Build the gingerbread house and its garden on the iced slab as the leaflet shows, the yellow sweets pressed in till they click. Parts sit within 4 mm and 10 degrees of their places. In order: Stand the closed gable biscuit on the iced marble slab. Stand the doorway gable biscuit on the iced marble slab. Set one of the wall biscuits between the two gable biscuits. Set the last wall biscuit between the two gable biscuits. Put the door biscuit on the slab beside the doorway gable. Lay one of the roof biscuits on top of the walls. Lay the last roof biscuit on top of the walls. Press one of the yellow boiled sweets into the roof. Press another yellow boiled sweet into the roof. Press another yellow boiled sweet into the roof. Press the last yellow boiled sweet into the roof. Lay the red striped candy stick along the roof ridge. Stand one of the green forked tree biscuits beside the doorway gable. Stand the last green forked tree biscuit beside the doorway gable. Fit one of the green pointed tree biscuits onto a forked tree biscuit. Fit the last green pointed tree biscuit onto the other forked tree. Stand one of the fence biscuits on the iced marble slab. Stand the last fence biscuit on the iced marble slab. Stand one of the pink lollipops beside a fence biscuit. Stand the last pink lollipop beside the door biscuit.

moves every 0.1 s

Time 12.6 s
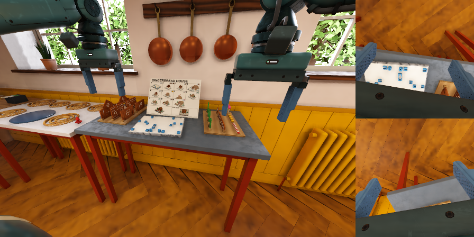C526 R543529314501600501404501527110e590488256 L442525350499600500404500528110e406493287 E516525

hold
hold
L498499499
L496498499500499500500
L493498498501497500500
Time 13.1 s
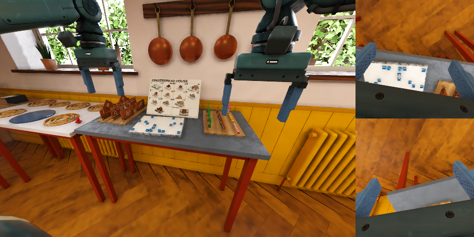C526 R543529314501600501404501527110e590488256 L440524349499600500404499527110e406493287 E516525

L490497497501496500500
L488496495501496500500e494498490
L486496495502495500500e493497487
L483495494502494499500e491498486
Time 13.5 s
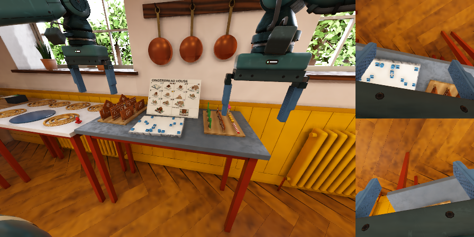C526 R543529314501600501404501527110e590488256 L435522347500600503402499520110e403492283 E516525

L480495492501493499500e490500486
L479495490502492499500e489501484
L477496489502492499500e488502482
L476497488502492498500e487503482
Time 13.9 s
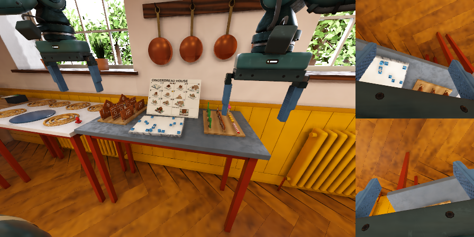C526 R543529314501600501404501528110e590488256 L425520343501600506400501508110e398493275 E516525

L475498487501491497500e486504481
L474500486501490497500e485505480
L474502485501490497500e485507479
L474504484501490496500e485510479
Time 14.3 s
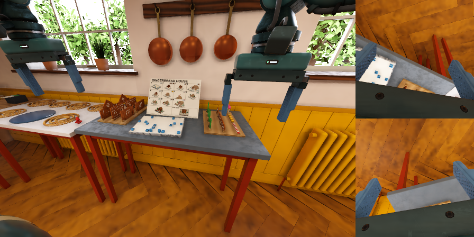C526 R543529314501600501404501527110e590488256 L413520336506599509400506492110e391495266 E516525

L475506484500490495500e484512479
L476508483500491494500e484514480
L478511483500491493500e484517480
L481514484499491493500e484520481
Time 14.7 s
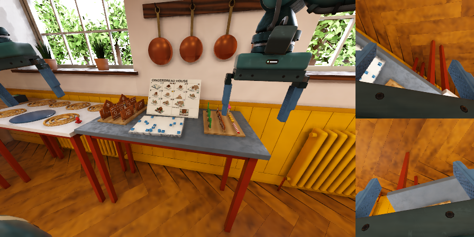C526 R543529314501600501404501528110e590488256 L402524329514598511404516478110e384502257 E516525

L484516485499492493500e485520483
L486518486499493492500e486522485
L490520487498494491500e487524487
L495521489498495491500e488525490
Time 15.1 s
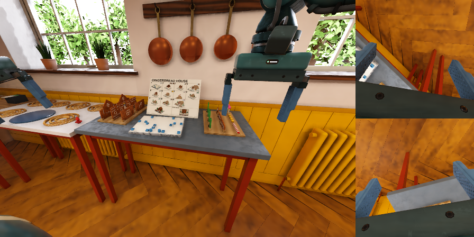C526 R543529314501600501404501527110e590488256 L397533323526596511410528467110e377512250 E516525

L499521491497496491500e488528493
L502522493497497492500e489529497
L506522495497498492500e491527498
L510521496497500492500e493526501
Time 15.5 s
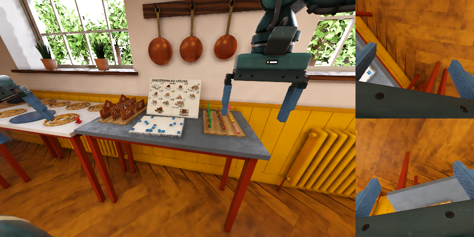C526 R543529314501600501404501527110e590488256 L398543320538592509416539462110e373525248 E516525

L514519497497501492500e494526504
L517518499497502493500e495526508
L519517502498505494500e496526511
L520517504499508496500e498522517
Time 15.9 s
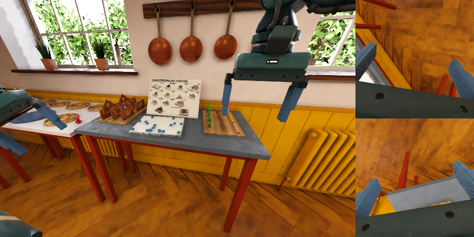C526 R543529314501600501404501527110e590488256 L406551320548588504418546465110e370536251 E516525

L521516506499510498500e499520520
L522515507500511499500e501516524
L523512508501512501500e502511523
L523510508502513502500e503509525
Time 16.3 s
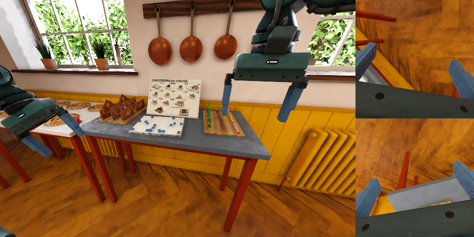C526 R543529314501600501404501528110e590488256 L416557323548587496414547480110e371543260 E516525

L522507507502513503500e505506524
L521505507502512504500
L520502506503511505500
L519501505504511506500e506495520
